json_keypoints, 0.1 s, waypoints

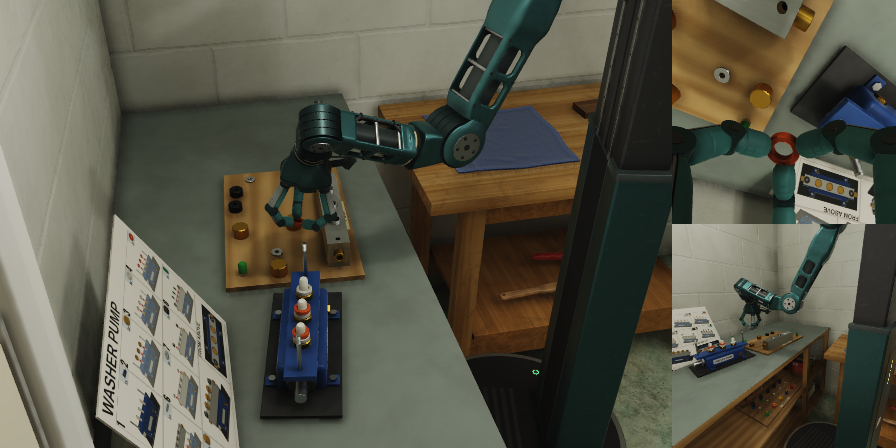R 493 136 145, 20 6 -98, -13 99 4, 21, tips 0 -20 136, 17 10 135, -15 8 136. Base. Camera 333 1253 934, 6 -82 -57, -100 -7 -2
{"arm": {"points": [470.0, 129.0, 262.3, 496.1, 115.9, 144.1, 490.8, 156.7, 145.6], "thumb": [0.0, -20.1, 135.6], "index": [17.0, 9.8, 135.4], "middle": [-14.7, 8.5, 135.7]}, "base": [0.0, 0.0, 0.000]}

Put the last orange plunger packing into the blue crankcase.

{"arm": {"points": [465.3, 172.0, 277.5, 490.2, 168.1, 159.4, 482.2, 194.4, 160.1], "thumb": [0.0, -17.0, 133.9], "index": [12.6, 7.1, 133.2], "middle": [-10.1, 5.7, 133.0]}, "base": [-0.1, 0.0, 0.000]}
